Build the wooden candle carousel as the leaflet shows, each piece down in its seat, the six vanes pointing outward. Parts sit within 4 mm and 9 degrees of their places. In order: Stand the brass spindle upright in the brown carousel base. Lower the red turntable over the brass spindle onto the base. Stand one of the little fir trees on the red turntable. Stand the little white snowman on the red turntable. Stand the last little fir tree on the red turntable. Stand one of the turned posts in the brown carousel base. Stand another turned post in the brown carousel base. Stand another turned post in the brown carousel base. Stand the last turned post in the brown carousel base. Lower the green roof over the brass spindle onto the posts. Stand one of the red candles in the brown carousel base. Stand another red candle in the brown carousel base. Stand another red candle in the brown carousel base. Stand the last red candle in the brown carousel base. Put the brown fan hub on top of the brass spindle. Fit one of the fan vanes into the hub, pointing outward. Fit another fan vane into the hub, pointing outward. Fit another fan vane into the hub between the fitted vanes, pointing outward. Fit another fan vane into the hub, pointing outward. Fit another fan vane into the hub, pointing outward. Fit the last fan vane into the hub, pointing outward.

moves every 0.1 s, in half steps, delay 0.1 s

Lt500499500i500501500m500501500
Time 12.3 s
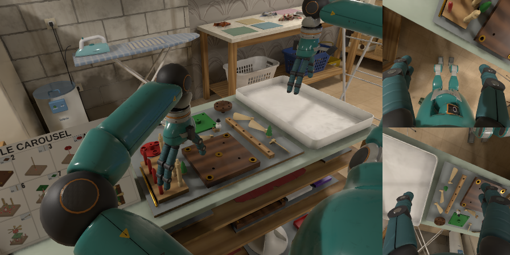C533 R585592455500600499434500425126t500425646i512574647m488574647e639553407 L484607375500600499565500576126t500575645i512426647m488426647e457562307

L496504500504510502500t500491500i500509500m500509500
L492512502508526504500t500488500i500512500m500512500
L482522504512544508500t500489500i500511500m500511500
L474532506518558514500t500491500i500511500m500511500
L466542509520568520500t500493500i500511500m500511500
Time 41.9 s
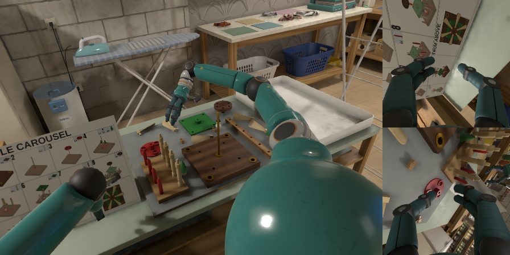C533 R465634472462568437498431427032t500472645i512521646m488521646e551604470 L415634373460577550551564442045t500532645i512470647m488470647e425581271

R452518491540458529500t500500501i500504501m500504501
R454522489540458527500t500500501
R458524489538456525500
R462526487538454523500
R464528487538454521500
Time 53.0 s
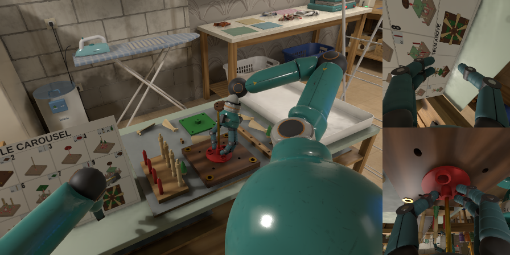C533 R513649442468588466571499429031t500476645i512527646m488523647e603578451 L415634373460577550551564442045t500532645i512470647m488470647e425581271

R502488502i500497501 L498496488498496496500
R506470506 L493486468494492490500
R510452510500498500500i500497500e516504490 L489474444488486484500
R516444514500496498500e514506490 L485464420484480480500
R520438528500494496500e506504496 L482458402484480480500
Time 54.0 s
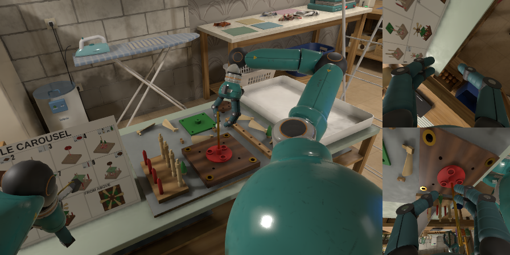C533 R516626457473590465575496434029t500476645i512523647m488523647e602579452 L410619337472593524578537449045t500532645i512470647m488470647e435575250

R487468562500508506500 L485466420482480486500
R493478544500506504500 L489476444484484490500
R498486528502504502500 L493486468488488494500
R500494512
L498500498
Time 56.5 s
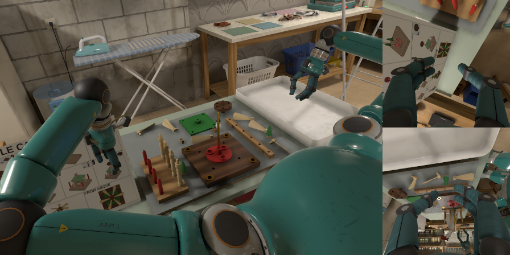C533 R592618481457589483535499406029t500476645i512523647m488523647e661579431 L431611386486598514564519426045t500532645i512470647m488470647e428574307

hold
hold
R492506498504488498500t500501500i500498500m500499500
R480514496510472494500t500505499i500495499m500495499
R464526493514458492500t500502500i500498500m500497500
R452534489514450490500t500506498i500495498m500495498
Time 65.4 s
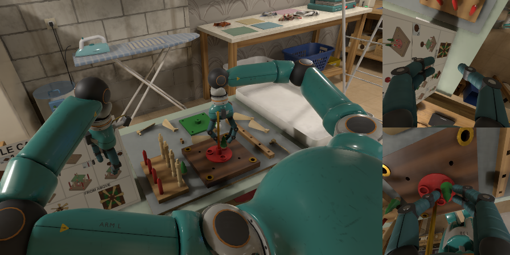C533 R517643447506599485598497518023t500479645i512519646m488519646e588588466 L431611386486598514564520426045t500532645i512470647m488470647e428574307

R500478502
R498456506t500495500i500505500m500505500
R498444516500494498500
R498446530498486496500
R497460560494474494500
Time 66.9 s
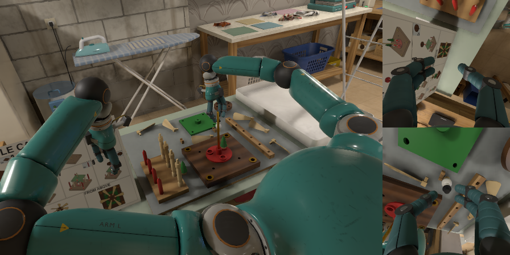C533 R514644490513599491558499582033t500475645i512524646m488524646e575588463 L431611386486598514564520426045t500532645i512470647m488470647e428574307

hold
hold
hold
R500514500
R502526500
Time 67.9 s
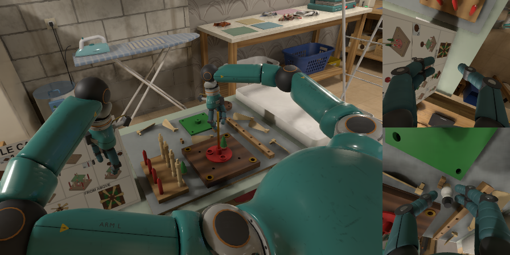C533 R515653489512599493555499584033t500475645i512524646m488524646e576593464 L431611386486598514564520426045t500532645i512470647m488470647e428574307

hold
R500500500
Rt500503500i500497500m500497500
Rt500504500m500496500
Rt500504500i500496500m500496500
Rt500504500i500496500m500496500
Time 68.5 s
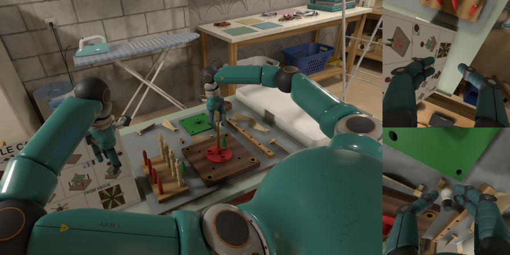C533 R515654489512599493555499584029t500477645i512522646m488522646e577593464 L431611386486598514564520426045t500532645i512470647m488470647e428574307

Rt500504500m500496500
Rt500504500i500496500m500496500
Rt500504500m500496500
Rt500499500i500496500m500496500
Rt500501500i500500501m500499500
Rt500505498i500498499m500497499
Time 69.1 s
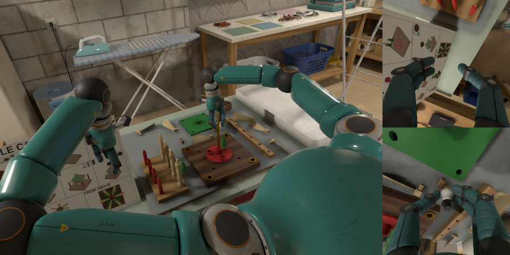C533 R515654489512599493555499584019t500481646i512518646m488517647e577593464 L431611386486598514564520426045t500532645i512470647m488470647e428574307

Rt500509497i500497498m500496498
Rt500506498i500497499m500497499
Rt500506498i500496499m500496498
hold
Rm500495499
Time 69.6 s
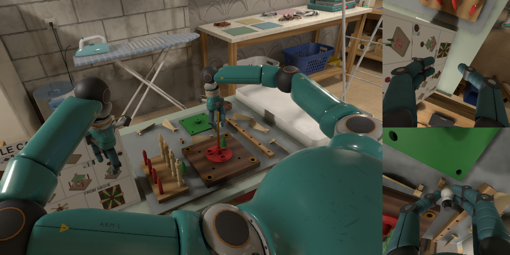C533 R515654489512599493555499584018t500483645i512518646m488517646e577593464 L431611386486598514564520426045t500532645i512470647m488470647e428574307

Rm500495499
hold
R500496500t500506498i500495498
R500478500
R496456498500498502500
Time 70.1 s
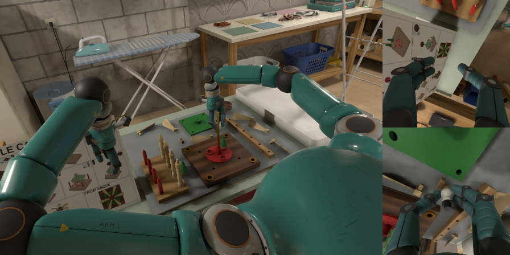C533 R515654489512599493555499584018t500483645i512517646m488517646e577593464 L431611386486598514564520426045t500532645i512470647m488470647e428574307

R480442490502490506500t500507498m500495498
R462434481506480512500
R443426465508470516500i500495499m500494498
R435422453510460520500
R437424437514452522500
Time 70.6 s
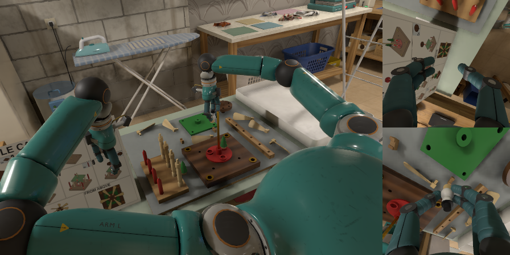C533 R507638485504600498543500590017t500483645i512517646m488517646e575586463 L431611386486598514564520426045t500532645i512470647m488470647e428574307

R443432425516444520500t500508497i500494498
R457440409516436516500e504462490
R470452396518430510500e510468492
R490464392518424504500e508476494
R506476392518420498500
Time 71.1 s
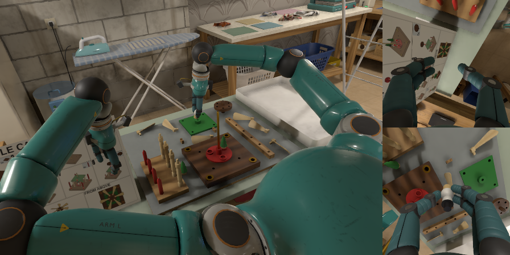C533 R493621463486599510488489599017t500483645i512517646m488517646e575577460 L431611386486598514564520426045t500532645i512470647m488470647e428574307

R520490398516416492500
R530500407514416486500
R541518421512416482500
R549534437510416480500
R555552461508418478500e516520512
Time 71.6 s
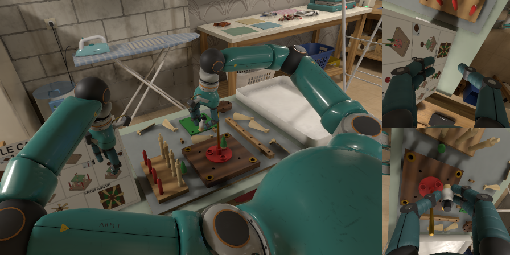C533 R500619437485598513421481558017t500483645i512517646m488517646e576574459 L431611386486598514564520426045t500532645i512470647m488470647e428574307

R556566481506422478500e520526514
R550570497502432480500e524532516
R542568507500446484500
R528558510500466490500
R514544508500484494500
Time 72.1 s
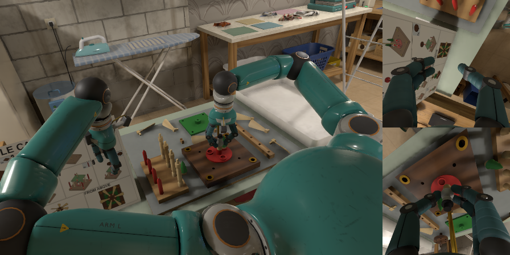C533 R514636432495599511400496494017t500483645i512517646m488517646e582582463 L431611386486598514564520426045t500532645i512470647m488470647e428574307

R504524504500494498500
hold
hold
hold
R498508500506500496500
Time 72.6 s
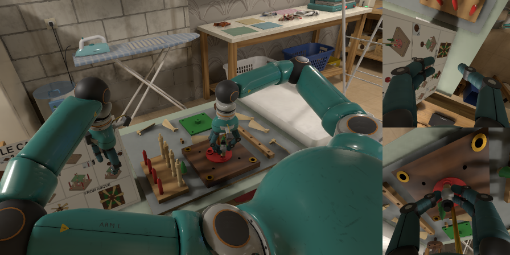C533 R516642433497599510401498487017t500483645i512517646m488517646e583585464 L431611386486598514564520426045t500532645i512470647m488470647e428574307

R496514498510500494500
R496516498
R500514500
R502512500
R500510500
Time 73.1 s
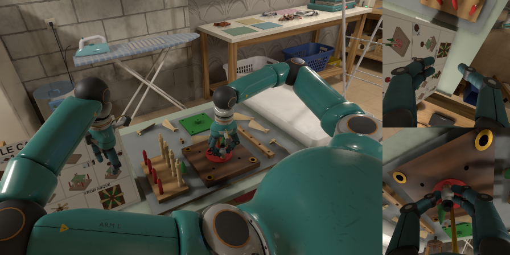C533 R515645433499599515401501487017t500483645i512517646m488517646e580586464 L431611386486598514564520426045t500532645i512470647m488470647e428574307

hold
R500502498
hold
R500500500
Rt500506498i500496499m500496499
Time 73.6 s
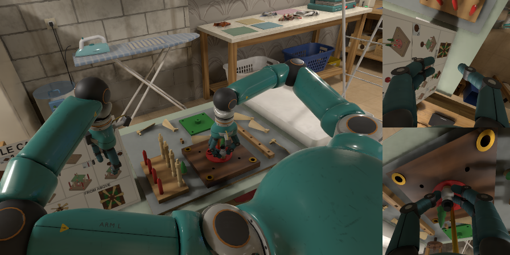C533 R516646433499599515401501487017t500483645i512517646m488517646e579587464 L431611386486598514564520426045t500532645i512470647m488470647e428574307

Rt500502500i500499500m500498500
Rt500499500i500501500m500501500
Rt500498500i500502500m500502500
Rt500497500i500503500m500504500
Rt500496500i500504500m500505500
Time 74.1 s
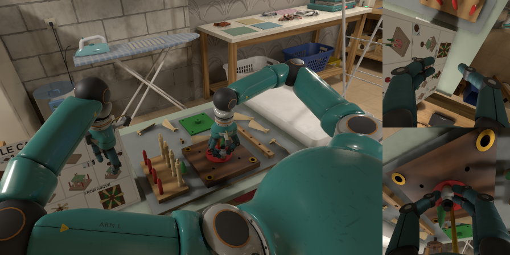C533 R515646433499599515401501487021t500481645i512519646m488518647e579587464 L431611386486598514564520426045t500532645i512470647m488470647e428574307

Rt500494500i500506500m500506500
Ri500504500m500504500
hold
hold
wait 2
R500476498 L520500508494502500500t500492500i500508500m500508500
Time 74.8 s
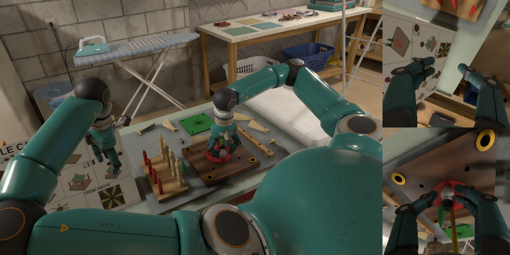C533 R515646433499599515401501487032t500475645i512524646m488524647e579587464 L431611386486598514564520426045t500532645i512470647m488470647e428574307

R502450496 L542502519490506500500t500498500i500502500m500502500
R506432490500506500500 L567502535486510502500t500490498i500508498m500508498
R514422482500516500500 L583504545482512502500t500496500i500505500m500505500
R532412483502528502500e522442488 L589508555482510502500e518476606
R554410493502538504500 L591510561484510502500t500498501i500503501m500503501e528478612
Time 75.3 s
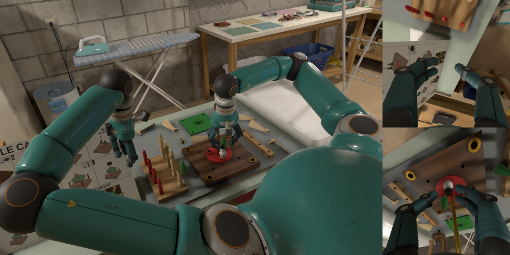C533 R517632430500599515400501492032t500475645i512524646m488524647e580580462 L444612393485599504559512420030t500524644i512477646m488477646e429571322

R578428515502546504500 L591512563484510502500t500495499i500504499m500504499e538482613
R595452534502548506500 L587516567486510504500t500484494i500511496m500511496e546488611
R603472548502548506500 L583522571490510504500t500498500i500502500m500502500e550496605
R605484554502546506500 L579534569490510504500t500494498i500506499m500506499e554504599
R605492554500546506500 L569554563492508504500t500508503i500495502m500495502
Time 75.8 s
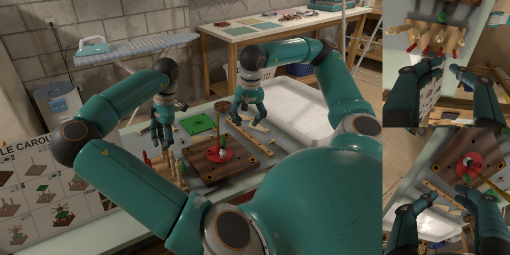C533 R535616435501599517404496529033t500475645i512524646m488524647e603570461 L465615409482598493552503414013t500515642i512484644m488484644e439567353

R605494552500546506500 L555570555496508504500
R607494552500546508500 L535582537498508502500
R609492550500546508500 L516582520498506502500
R609494548498548508500 L502566508t500501501
R607496546498548508500 L498546502
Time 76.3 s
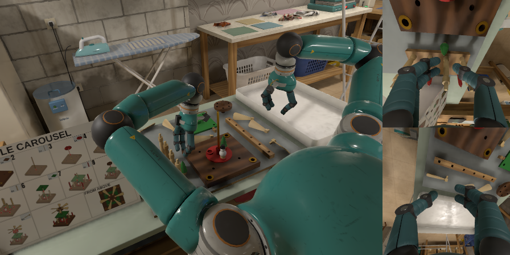C533 R567613451501599516430489570033t500475645i512524646m488524647e639576451 L480635423478597488545499411023t500521645i512481646m488481646e448575371

R597500542498546508500 L498524498
R585506539498540508500
R563508531500530506500e541516455 L498500500500500502500
R540508521500520502500
R518506512500510500500
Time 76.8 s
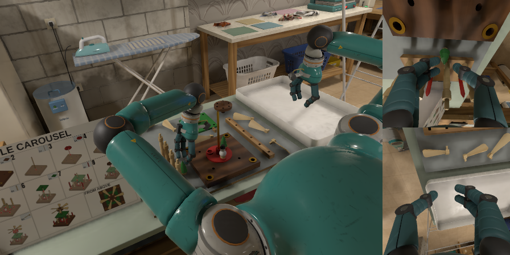C533 R592614463499599514463486592033t500475645i512524646m488524647e660581433 L479641423477597488545499410024t500521646i512480646m488480646e447579372

L500500500
R500500500
hold
L500502500
L498512500
L496524500500502498500
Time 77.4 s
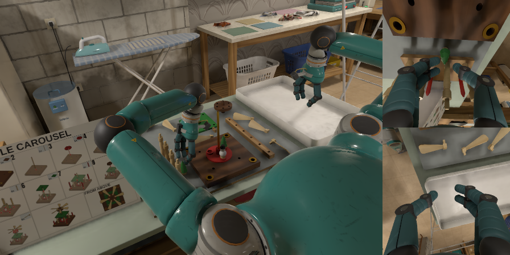C533 R594615464499599514467486593033t500475645i512524646m488524647e661581432 L479641424477597488545499410024t500521646i512480646m488480646e448579372

L496528498e496510500
L496528498e496506498
L498524500
L498522500
L498514498
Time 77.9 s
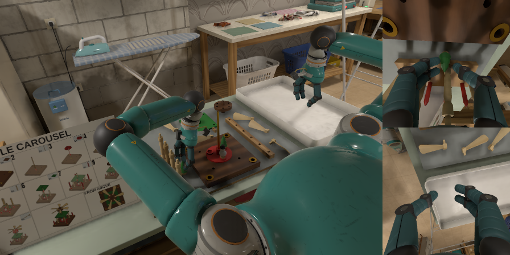C533 R594615464499599514467486593033t500475645i512524646m488524647e661581432 L478648423478597488544499410024t500521646i512480646m488480646e447581372

hold
L500500500
Lt500495500i500503501m500503501
Li500504501m500504501
Lt500495500i500505500m500505500
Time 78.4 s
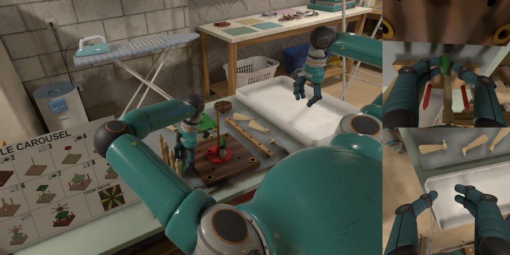C533 R594615464499599514467486593033t500475645i512524646m488524647e661581432 L478650423478597488544499410021t500519646i512481647m488481647e446582372

Lt500495500i500506500m500506500
Lt500495500i500506500m500506500
Lt500495500i500506500m500506500
Lt500500499i500500499m500506499
Lt500497499i500504499m500502499
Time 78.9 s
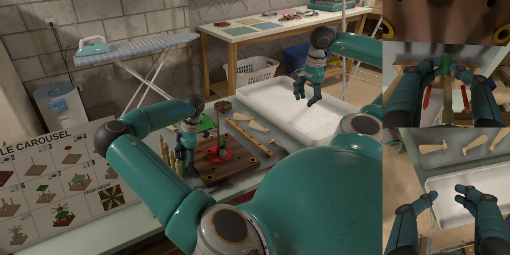C533 R594615464499599514467486593033t500475645i512524646m488524647e661581432 L478650423478597488544499410010t500514646i512486648m488488647e446582372

Lt500494497i500506497m500503498
Lt500490496i500508497m500504498
Lt500492497i500507498
hold
hold
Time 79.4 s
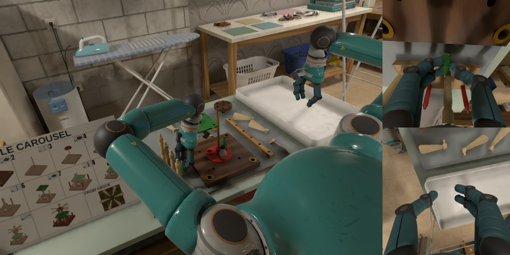C533 R594615464499599514467486593033t500475645i512524646m488524647e661581432 L478650423478597488544499410008t500513645i512487647m488490646e446582372

L500480500
L500458502500498500500t500492497
L504444512504486500500m500505498
L506442524508472498500
L509436538512454498500i500506498
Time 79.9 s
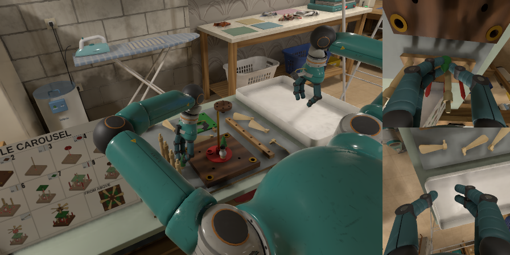C533 R594615464499599514467486593033t500475645i512524646m488524647e661581432 L479641425479597488550501414006t500512645i512488647m488489646e447579371

L511436546516436498500m500506498
L515446550516426498500t500493497i500506497
L515460548514422496500t500492497i500507497e534480519
L519472542512420494500e532482517
L525478538508418492500m500506497
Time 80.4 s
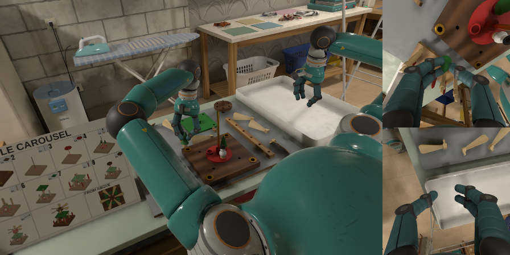C533 R594615464499599514467486593033t500475645i512524646m488524647e661581432 L482627436487599490589507455006t500512645i512488647m488490647e455573376

L533482531502420492500
R500500500 L542486527498420492500
L556502517492422492500
L562524507486426490500
L554546497486440492500
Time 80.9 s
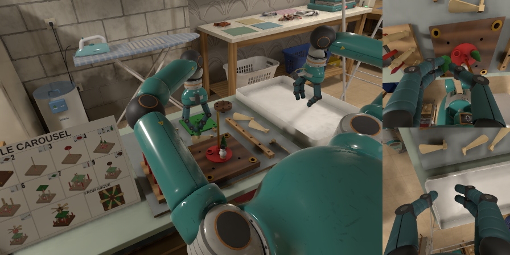C533 R594615464499599514467486593033t500475645i512524646m488524647e661581432 L495624444505599485594501535006t500512645i512488647m488490646e465572383

L542560491488458494500
L526558490492478496500
L512542494498490498500
L504522496
hold
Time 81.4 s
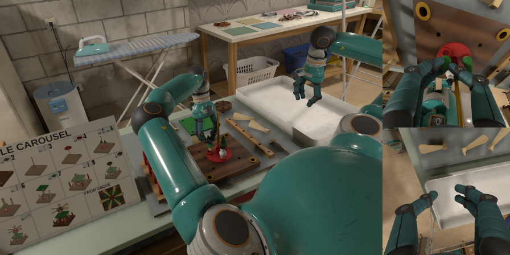C533 R594615464499599514467486593033t500475645i512524646m488524647e661581432 L503637443513597480580501560006t500512645i512488647m488490646e466579386

hold
hold
L498502500510500502500e490484490
L498504498520500506500
L498502496524500508500
L498502496522500506500
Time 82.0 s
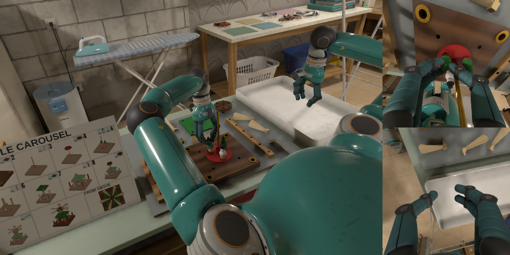C533 R594615464499599514467486593033t500475645i512524646m488524647e661582432 L503638443511599487580499560006t500512645i512488647m488490646e463577383

hold
L500498500504500500500
hold
hold
L500506500
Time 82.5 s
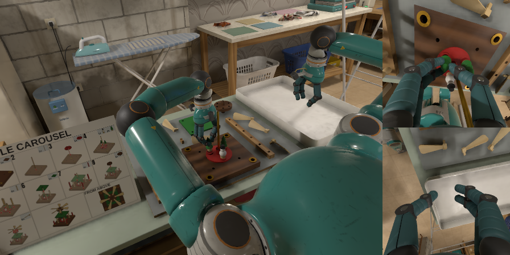C533 R594615464499599514467486593033t500475645i512524646m488524647e661582432 L502638442508600498580495559006t500512645i512488647m488490646e459575380

L500510500500500502500
L500510500
L500508500
L500510500
L500510500
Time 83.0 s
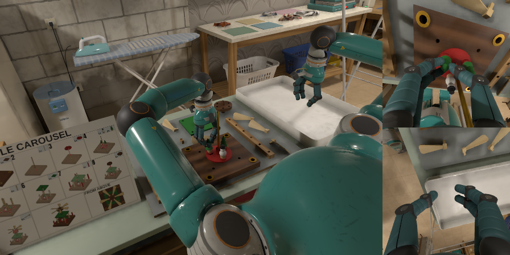C533 R594615464499599514467486593033t500475645i512524646m488524647e661582432 L502640442507600498580495559006t500512645i512488647m488490646e459575380

hold
hold
hold
Lt500496499i500503499m500504499
Lt500501500i500501500m500501500
